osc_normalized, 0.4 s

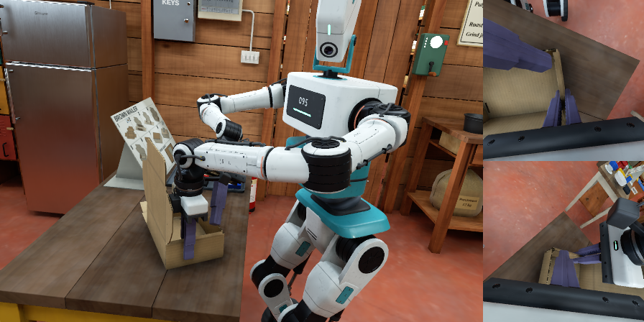R 444 136 101, 30 61 -74, 90 9 43, 0. L 521 165 38, 0 0 -100, -10 99 0, 8. Base. Camera 681 860 541, -36 -87 -34, -93 35 8

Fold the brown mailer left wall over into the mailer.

[-0.003, 0.045, -0.090, 0.000, 0.000, 0.000, 0.99, 0.000, 0.000, 0.000, 0.000, 0.000, 0.000, 0.98, 0.000, 0.000, 0.000]
